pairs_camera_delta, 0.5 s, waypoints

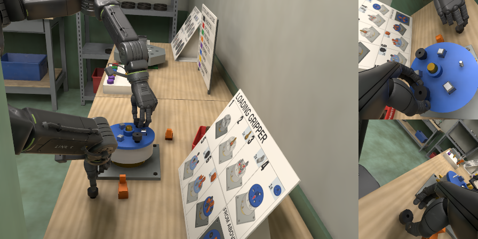R -218 155 891, -7 90 43, -24 -44 87, 34, tips 13 16 104, 20 63 105, 5 63 105, -9 34 56, -18 33 50. L -123 3 1067, -17 81 56, -55 -56 63, 29, tips 13 -19 105, 20 -61 105, 5 -60 105, -8 -34 49, -18 -34 44. Base. Camera 1447, 7 -90 -43

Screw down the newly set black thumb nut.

R: position x=+0 y=+0 z=-1 thumb thumb_x=+0 thumb_y=+0 thumb_z=+0 index index_x=+0 index_y=+0 index_z=+0 middle middle_x=+0 middle_y=+0 middle_z=+0 ring ring_x=+0 ring_y=+1 ring_z=-1 little little_x=+0 little_y=+0 little_z=+0 | L: position x=+0 y=+0 z=-1 rotation rx=+4.5 ry=-65.7 rz=-32.4 grip=-8 thumb thumb_x=-1 thumb_y=-5 thumb_z=+0 index index_x=+0 index_y=+4 index_z=+0 middle middle_x=+0 middle_y=+4 middle_z=+0 ring ring_x=-1 ring_y=+0 ring_z=+6 little little_x=+0 little_y=+1 little_z=+6 | base forward=+0 left=+0 turn_left=+0.0
